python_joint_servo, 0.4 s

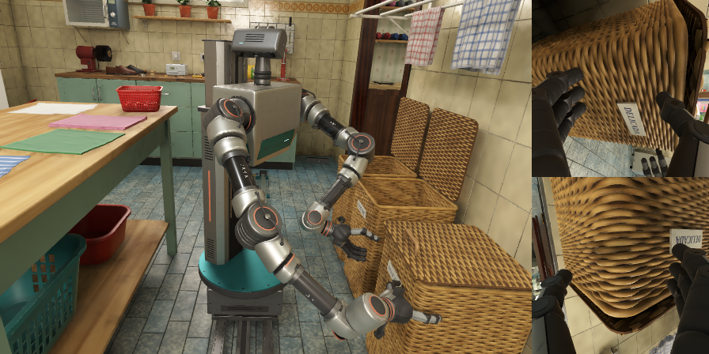R joints 46 32 -76 40 -15 52 -30, 707 -213 495, 38 86 -32, -91 41 0, 116, tips 0 -68 146, 23 65 147, 0 65 147, -23 65 147. L joints 72 -12 -134 87 -158 108 124, 514 33 486, 90 30 -31, 38 -20 90, 84, tips 0 52 145, 23 -50 147, 0 -50 147, -23 -50 147. Torso joints 425. Base. Camera 722 -1106 1151, -47 81 -35, 86 51 4
right.servo_j([0.798, 0.551, -1.331, 0.697, -0.258, 0.915, -0.527])
right.gripper.move(0.116)
right.move_thumb(0.000, -0.068, 0.146)
right.move_index(0.023, 0.065, 0.147)
right.move_middle(0.000, 0.065, 0.147)
right.move_ring(-0.023, 0.065, 0.147)
left.servo_j([1.254, -0.211, -2.333, 1.521, -2.765, 1.879, 2.167])
left.gripper.move(0.084)
left.move_thumb(0.000, 0.052, 0.145)
left.move_index(0.023, -0.050, 0.147)
left.move_middle(0.000, -0.050, 0.147)
left.move_ring(-0.023, -0.050, 0.147)
torso.move(0.425)
base.move(0.000, 0.000, 0.000)

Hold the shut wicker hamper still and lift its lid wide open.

right.servo_j([0.816, 0.529, -1.376, 0.752, -0.216, 0.830, -0.524])
right.gripper.move(0.088)
right.move_thumb(0.000, -0.057, 0.145)
right.move_index(0.023, 0.047, 0.147)
right.move_middle(0.000, 0.047, 0.147)
right.move_ring(-0.023, 0.047, 0.147)
left.servo_j([1.276, -0.187, -2.330, 1.518, -2.763, 1.851, 2.158])
left.gripper.move(0.085)
